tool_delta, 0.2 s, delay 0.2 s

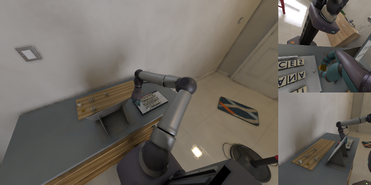R -3 605 488, 0 100 0, -18 0 -98, 19, tips 16 29 124, 24 64 125, 6 63 125, -10 43 56, -22 42 51. Base. Head -31 44. Camera 1441, 0 70 71, 100 0 0

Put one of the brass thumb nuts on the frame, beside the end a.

R500500524500500500485t502518495i499491497m499492497r500500500l500500500 B500500500
